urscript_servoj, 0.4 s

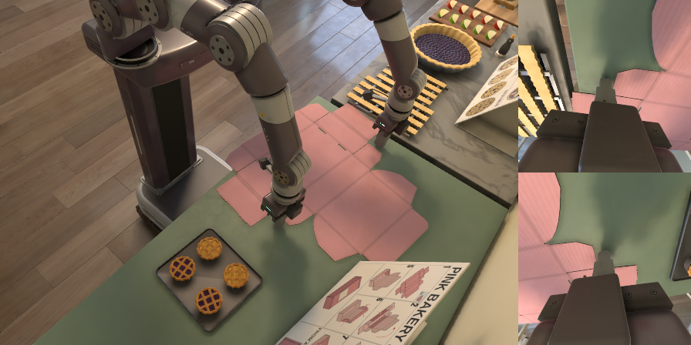R joints -3 61 19 75 0 25 11, 508 -166 20, -1 0 -100, -15 -99 0, 0. L joints 6 74 9 59 0 39 -14, 567 241 18, -2 0 -100, -14 -99 0, 0. Torso joints 782. Base. Camera 734 -598 876, -34 48 -81, 76 64 7
servoj([-0.0511, 1.0667, 0.3243, 1.3177, -0.0016, 0.4367, 0.1983]) # right
rq_move(255) # right
servoj([0.1010, 1.2858, 0.1633, 1.0248, -0.0041, 0.6793, -0.2411]) # left
rq_move(255) # left
set_torso([0.782])
set_base([0.000, 0.000, 0.0000])

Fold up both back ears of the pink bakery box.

servoj([-0.0533, 1.1063, 0.3248, 1.2868, -0.0055, 0.4239, 0.2036]) # right
servoj([0.1027, 1.3271, 0.1591, 0.9906, -0.0017, 0.6699, -0.2451]) # left
